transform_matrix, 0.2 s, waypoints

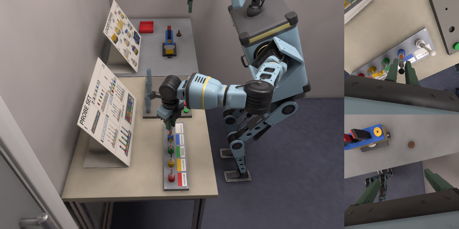R 380 -441 218, 0 0 -100, 0 -100 0, 110. L 510 456 92, 0 0 -100, -70 -72 0, 18. Base. Camera 516 1237 935, -1 -71 -70, -100 2 0
right matrix: 1.000 -0.001 0.002 0.380 -0.001 -1.000 0.000 -0.441 0.002 0.000 -1.000 0.218; gripper: 0.110
left matrix: 0.716 -0.698 0.001 0.510 -0.698 -0.716 -0.004 0.456 0.003 0.003 -1.000 0.092; gripper: 0.018
base: 0.000 0.000 0.000

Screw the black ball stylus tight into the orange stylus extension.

left matrix: 0.791 -0.612 0.001 0.511 -0.612 -0.791 -0.004 0.456 0.003 0.003 -1.000 0.093; gripper: 0.000
